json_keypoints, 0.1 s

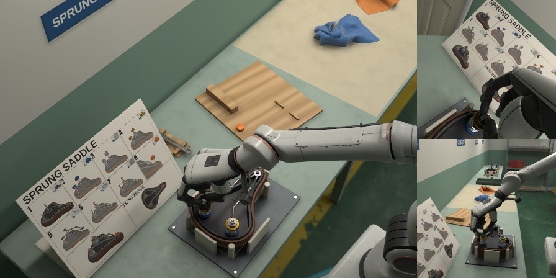R 522 245 117, 3 2 -100, 88 47 3, 0, tips 14 55 155, 35 77 157, 9 63 106, -14 58 94, -30 56 85. Base. Camera 9 748 1256, 44 -45 -77, -72 -70 -1
{"arm": {"points": [518.7, 243.1, 237.4, 513.4, 240.5, 117.1, 530.9, 250.0, 117.8], "thumb": [13.9, 55.2, 154.7], "index": [35.4, 76.5, 157.1], "middle": [9.4, 63.1, 106.1], "ring": [-13.6, 57.9, 94.4], "little": [-30.3, 56.3, 85.2]}, "base": [0.0, 0.0, 0.000]}

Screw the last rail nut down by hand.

{"arm": {"points": [518.5, 242.9, 237.0, 513.1, 240.3, 116.7, 530.7, 249.8, 117.4], "thumb": [20.9, 55.2, 153.7], "index": [30.4, 76.5, 156.1], "middle": [9.4, 63.0, 106.2], "ring": [-13.7, 57.9, 93.9], "little": [-29.6, 56.4, 84.5]}, "base": [-0.2, 0.0, 0.000]}
